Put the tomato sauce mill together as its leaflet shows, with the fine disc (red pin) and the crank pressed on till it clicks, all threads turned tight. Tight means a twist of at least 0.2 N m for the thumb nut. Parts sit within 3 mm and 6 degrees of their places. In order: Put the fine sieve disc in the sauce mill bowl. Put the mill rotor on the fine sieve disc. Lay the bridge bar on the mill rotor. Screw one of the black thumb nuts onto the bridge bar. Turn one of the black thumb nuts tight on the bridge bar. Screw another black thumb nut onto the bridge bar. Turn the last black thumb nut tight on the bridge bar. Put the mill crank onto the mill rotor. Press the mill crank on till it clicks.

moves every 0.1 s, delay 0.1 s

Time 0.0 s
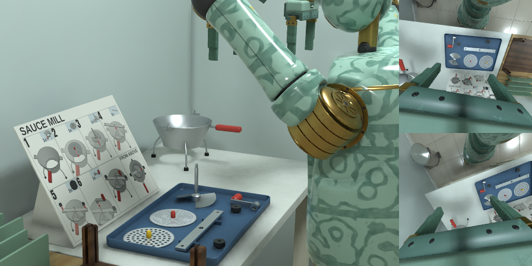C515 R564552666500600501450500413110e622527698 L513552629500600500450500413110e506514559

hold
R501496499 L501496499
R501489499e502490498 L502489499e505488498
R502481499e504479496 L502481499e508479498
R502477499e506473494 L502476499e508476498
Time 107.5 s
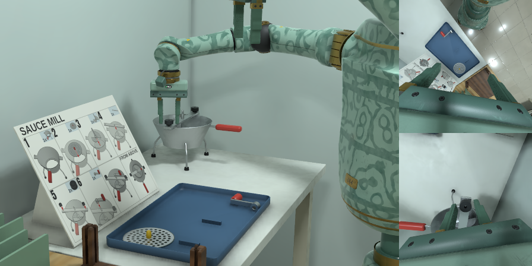C515 R474616728500600499400500500038e546551736 L524540606500600500525500403110e571500553

R500499499500523500500
R501500500500544500500
R501500500500553500500
R501500500500554500500
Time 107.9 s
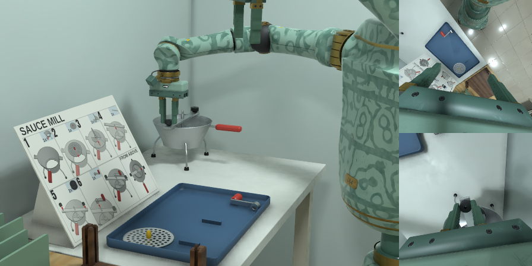C515 R474616727500600499415500552026e546551736 L524540606500600500525500403110e571500553

R501500500500555500500
R501500500500554500500
R501500500500555500500
R501500500500555500500
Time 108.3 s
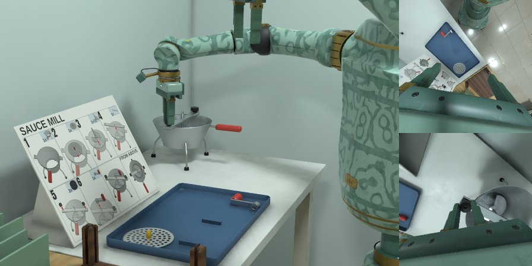C515 R474616727499600498483501598026e546553737 L524540606500600500525500403110e571500553

R501500500501554500500e500499500
R501500500501555500500
R501500500500555500500
R501500500500555499500
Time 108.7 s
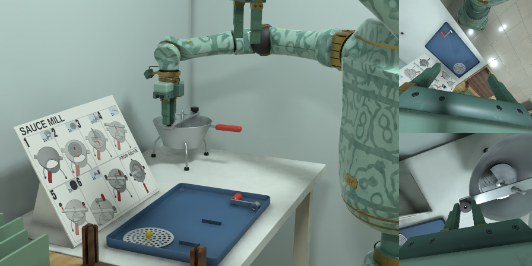C515 R474616727499600498561502579026e547553737 L524540606500600500525500403110e571500553

R501500500500554499500
R501500500501554500500
R501500500501554499500
R501500500500555499500
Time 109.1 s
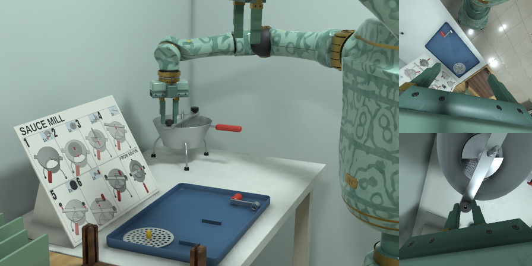C515 R474616727499600499600501498026e547554737 L524540606500600500525500403110e571500553

R501500500500555500500
R501500500500555500500
R501500500500554499500
R500500500500554499500e498499498
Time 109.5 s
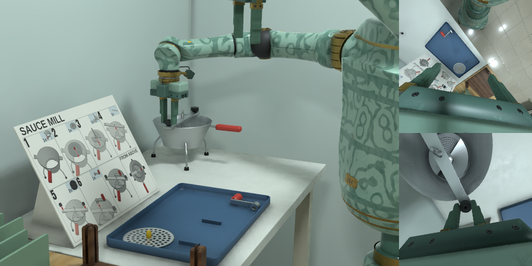C515 R474616727499600499565500424026e547556737 L524540606500600500525500403110e571500553

R500500500500555500500
R500500500500550500500
R501500500500531500500
hold
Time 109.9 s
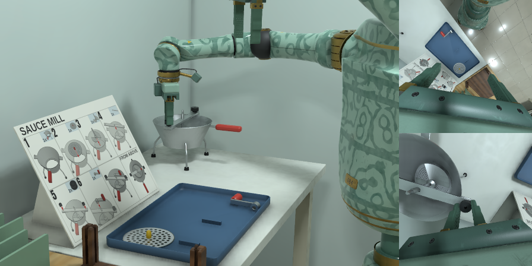C515 R474616727499600499512499401026e547556737 L524540606500600500525500403110e571500553

hold
hold
R500500500500477500512
R500500500500454500500
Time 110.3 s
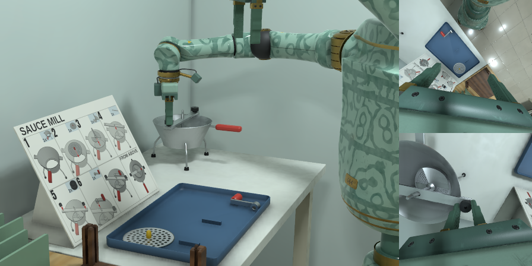C515 R474616727499600499525499403038e547556737 L524540606500600500525500403110e571500553

R500499500500446500500
R501499500500445500500
R501499499500445500500
R500499499500445500500
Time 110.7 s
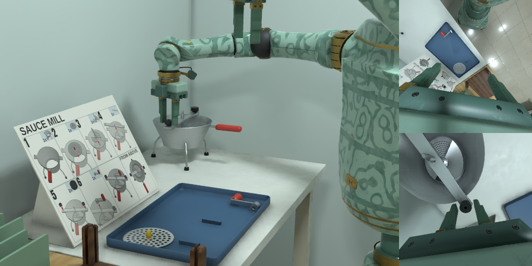C515 R474616727499600499593500463038e547555737 L524540606500600500525500403110e571500553

R500499500500445500500
R500500500500445500500
R501500500500445500500
R501499500500445500500
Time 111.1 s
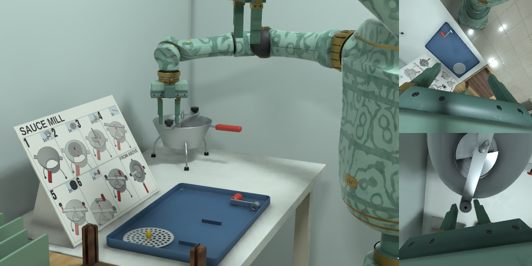C515 R474616727499600499589501545038e547554737 L524540606500600500525500403110e571500553

R500499500500446500500
R500499500500446500500e499493499
R501499500500446500500
R501499500500446500500
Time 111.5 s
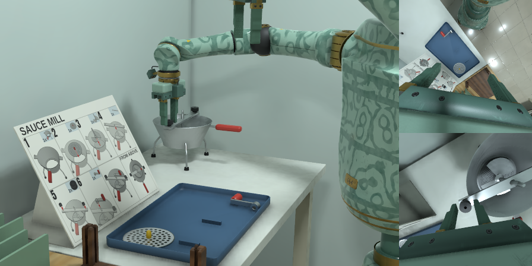C515 R474616727499600499538501593038e546552737 L524540606500600500525500403110e571500553

R501500500500445500500
R500500500499445500500
R500499500499446500500
R500499499500446500500
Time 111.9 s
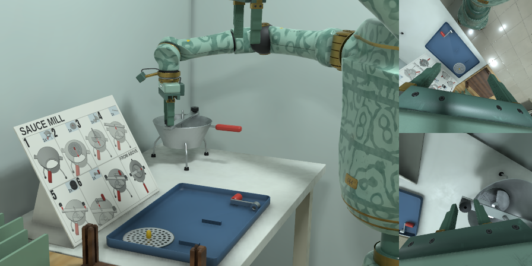C515 R474616728500600498456501590038e546552737 L524540606500600500525500403110e571500553

R500499499500446500500
R501499500500446500500
R501500500500446500500
R501500500500449500500
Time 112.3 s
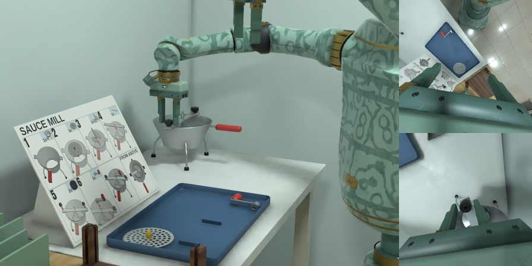C515 R474616727500600499404500528038e546551736 L524540606500600500525500403110e571500553

R500499500500468500500
hold
R500499499499499500500
hold
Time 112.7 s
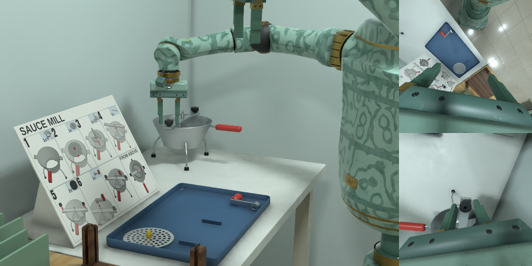C515 R474616727500600499400500500038e546551736 L524540606500600500525500403110e571500553

R501500500
hold
hold
R501499500501523500462
R501499501501546500500
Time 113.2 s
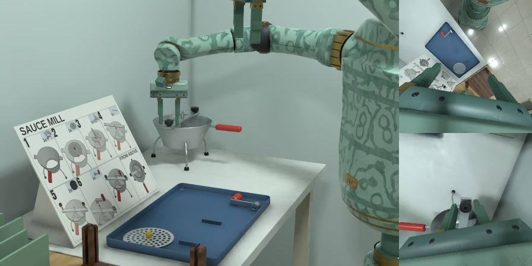C515 R474616727500600499403500524026e546551736 L524540606500600500525500403110e571500553

R501500500500554500500
R501500501500555500500
R501500500500555500500
R501500500500555500500e499499500
